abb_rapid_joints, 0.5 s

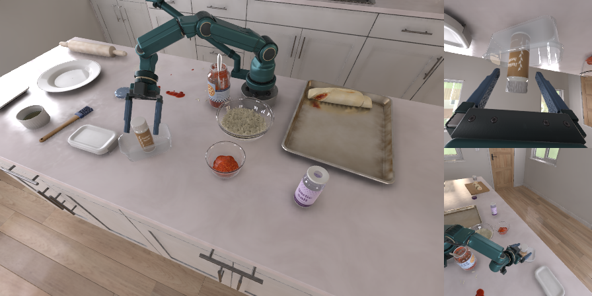R joints 53 58 52 58 61 -94, 395 -269 94, 78 21 -59, -27 96 0, 80. Camera 728 135 558, -59 -25 -77, -37 93 -2
MoveAbsJ [52.9,57.9,51.5,58.4,61.4,-94.2], vmax, fine, tool0;
g_MoveTo 79.8;

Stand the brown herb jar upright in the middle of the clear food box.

MoveAbsJ [60.1,48.1,55.3,55.8,70.4,-92.7], vmax, fine, tool0;
